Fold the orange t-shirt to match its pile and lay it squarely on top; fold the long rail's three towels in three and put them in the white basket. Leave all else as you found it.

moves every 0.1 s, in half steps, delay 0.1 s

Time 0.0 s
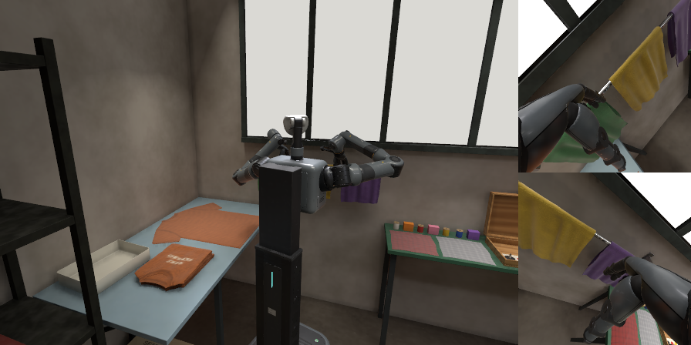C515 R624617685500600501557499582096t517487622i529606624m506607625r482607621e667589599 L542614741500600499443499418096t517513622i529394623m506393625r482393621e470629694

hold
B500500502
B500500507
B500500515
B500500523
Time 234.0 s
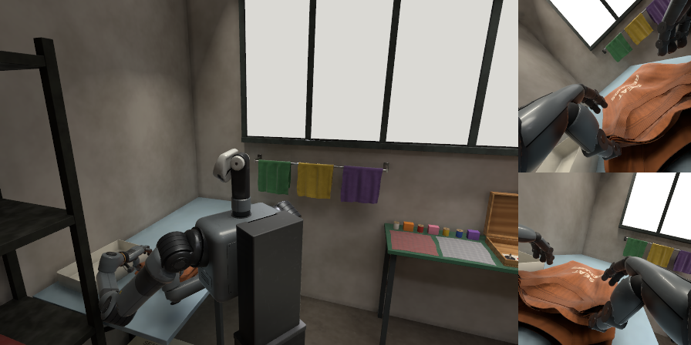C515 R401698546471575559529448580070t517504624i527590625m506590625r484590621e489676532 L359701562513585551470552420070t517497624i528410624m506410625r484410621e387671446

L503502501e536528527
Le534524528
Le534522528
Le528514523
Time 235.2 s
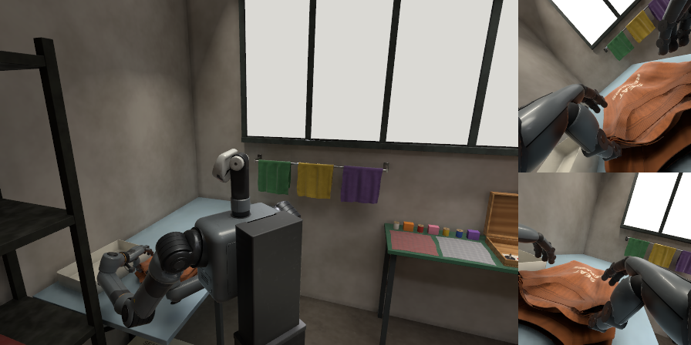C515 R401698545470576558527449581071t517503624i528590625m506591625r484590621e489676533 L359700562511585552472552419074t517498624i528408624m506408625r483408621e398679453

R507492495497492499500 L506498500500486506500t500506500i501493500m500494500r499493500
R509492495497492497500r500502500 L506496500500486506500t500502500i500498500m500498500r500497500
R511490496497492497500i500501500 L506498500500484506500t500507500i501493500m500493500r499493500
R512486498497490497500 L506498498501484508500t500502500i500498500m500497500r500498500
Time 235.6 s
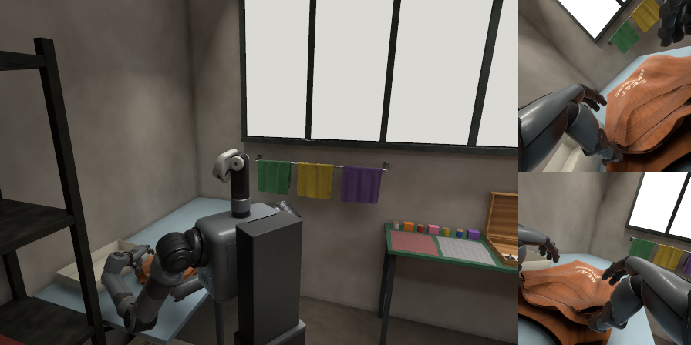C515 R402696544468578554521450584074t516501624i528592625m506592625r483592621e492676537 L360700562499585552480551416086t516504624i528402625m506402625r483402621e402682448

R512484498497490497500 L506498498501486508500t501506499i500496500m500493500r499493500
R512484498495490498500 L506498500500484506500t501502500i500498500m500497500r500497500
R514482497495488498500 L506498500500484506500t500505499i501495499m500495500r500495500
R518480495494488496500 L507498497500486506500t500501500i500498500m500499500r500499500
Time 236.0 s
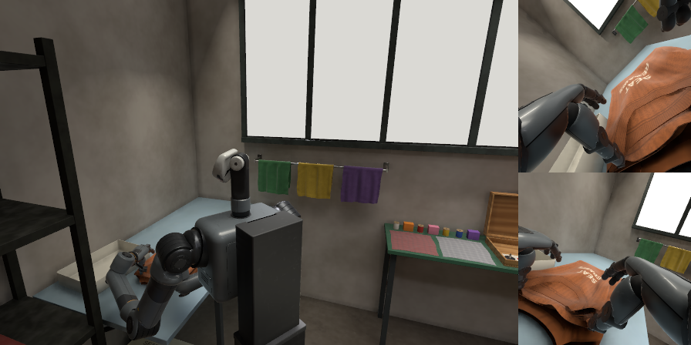C515 R405693543466580549513453587074t516501624i528592625m506592625r483593621e495676540 L360700561490585552487550415096t517509623i529398624m506397625r482397621e405684445

R519478495496488495500 L509496496500484506500t500503499i500497499m500496500r500497500
R520478497497488497500 L509492496500484506500
R526480501496486495500 L513484495500486504500
R533480507496486495500 L515474494500486504500
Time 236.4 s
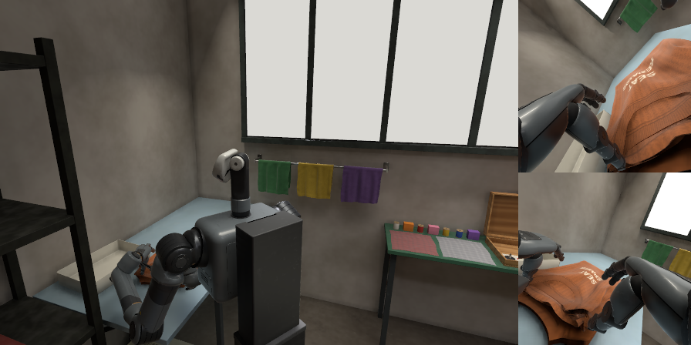C515 R409688542463583543503455589074t516501624i528592625m506592625r483593621e500676544 L362698560479584550494550414096t517512622i529395624m506393625r482393621e409685442

R537480512496486495500e547510512 L517470494500486504500
R535482514498488494500e553518499 L519470495501488504500t500499501i500502501m500502500r500502500
R535484519500490496500e551516498 L520472497501490504500
R532486522503492497500e549512498 L519478499503492501500t500497501i500503501m500503500r500502500
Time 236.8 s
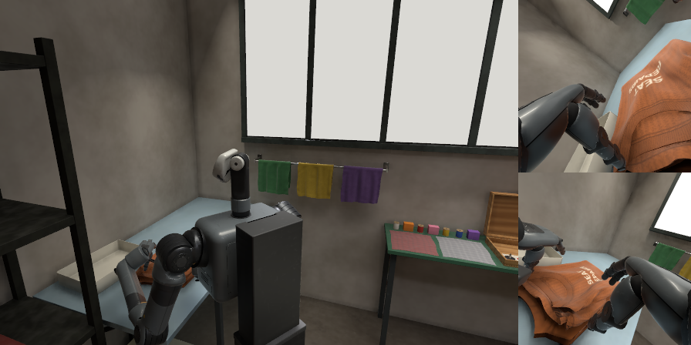C515 R417684545463585537492458590074t516501624i528592625m506592625r483593621e510678547 L366692559472583548502551414096t517511622i529395624m506394625r482394621e413687440

R529488525503492497500e549512494 L519480505m500503500r500502500
R528490528503492497500e547508495 L520482507502496499500t500497501i500502501m500502500
R529492532503494497500e545500504 L523484509m500503500r500502500
R529492532503496497500 L523486509501496502500t500498501i500503501e508502505
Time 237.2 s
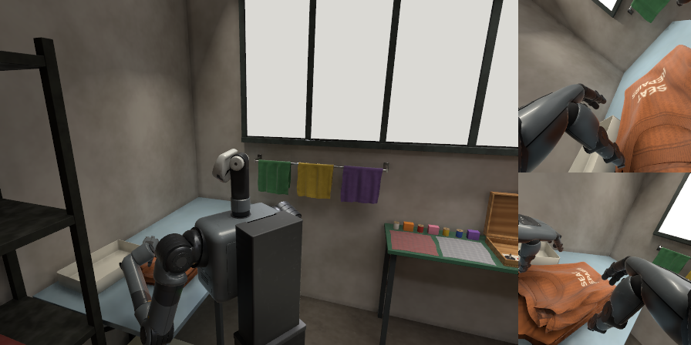C515 R424681551463586536485456589074t516501624i528592625m506592625r483593621e521680547 L370688560470582548505552415095t517509623i529397625m506397625r482397621e417688441

R525492527503496497500 L521486509t500496501m500501500r500502500
R520492524501496497500 L516488509502498499500t500491502i500503501m500501500r500502500
R517494521502498499500 L514490508502498499500t500501500i500499500m500500499e503502503
R515498516502498499500 L510494505t500495501i500502500m500502500e495498498
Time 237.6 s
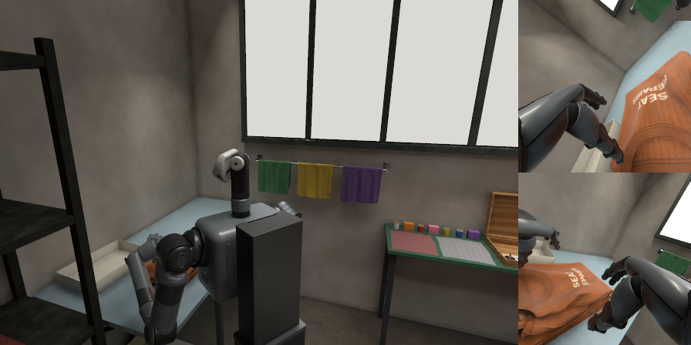C515 R429679556464586536481455587074t516501624i528592625m506592625r483593621e529678550 L374685562469582548507553415087t517503625i528401626m506398625r483399621e420689443

R507498508 L505496502t500487502i500507502m500505501e495498498
Lt500475502i499512502m500508501e497500499
hold
Li500506500m500505500
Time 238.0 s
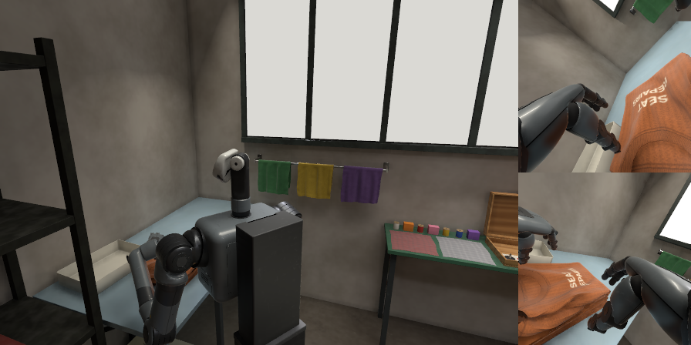C515 R430679558463586536480455587074t516501624i528592625m506592625r483593621e532677551 L375684563468582548507553415063t517487627i527411628m506405625r483399621e419689443

Lt500523497i501488497m500494499
hold
L501500497
Lt500509498m500498500
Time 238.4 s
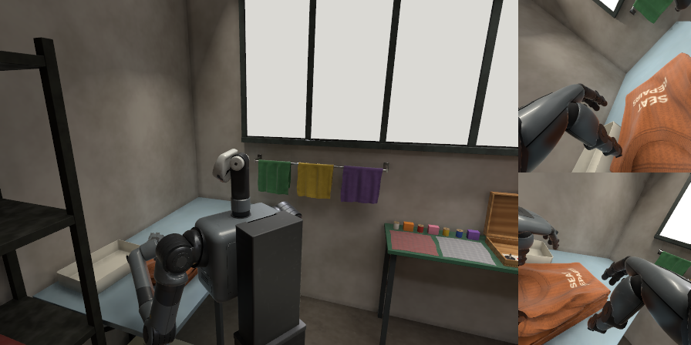C515 R430679558463586536480455587074t516501624i528592625m506592625r483593621e532677551 L375684563468582548507553415083t517501625i528402625m506401624r483399621e419689443

hold
hold
B500500499
B500500493
B500500484
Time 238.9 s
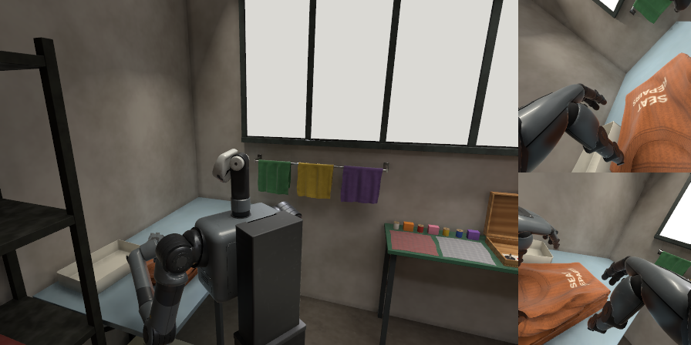C515 R430679558463586536480455587074t516501624i528592625m506592625r483593621e532677551 L375684562468582548507553415090t517506624i528400625m506400625r483399621e419689442

B500500475
L503500501 B500500467
R503500501 L503500503 B500500460
B500500454
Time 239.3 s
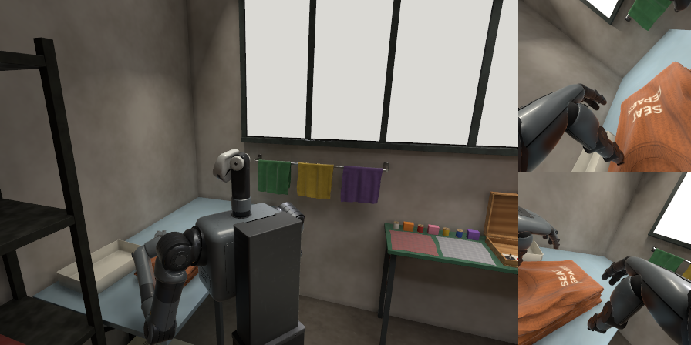C515 R438679563467586539488455588074t516501624i528592625m506592625r483593621e541677547 L384684572472582551500553415090t517507624i528400625m506400625r483399621e418689450

B500500448
B500500442
B500500436
B500500432
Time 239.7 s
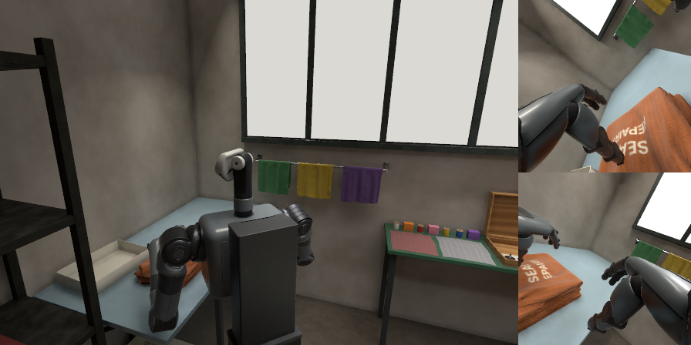C515 R454679570473586544500455589074t516501624i528592625m506592625r483593621e552677540 L401684587480582554488553416090t517507624i528400625m506400625r483399621e417689460

R502500499 L503500501 B500500427
B500500423
B500500421
B500500418
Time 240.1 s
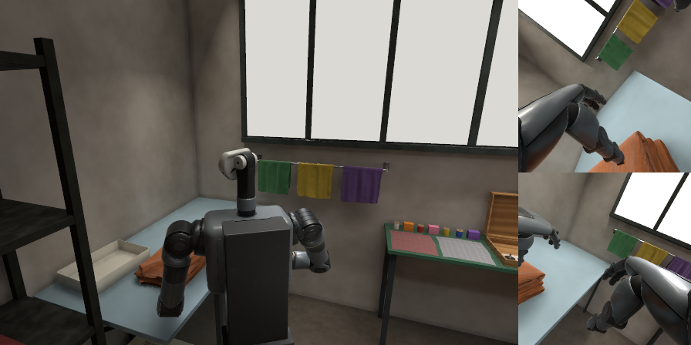C515 R479679576483586549520455587074t516501624i528592625m506592625r483593621e567677525 L431684604492582557470553421090t517507624i528400625m506400625r483399621e419689476

B500500417
B500500417
B500500419
B500500420
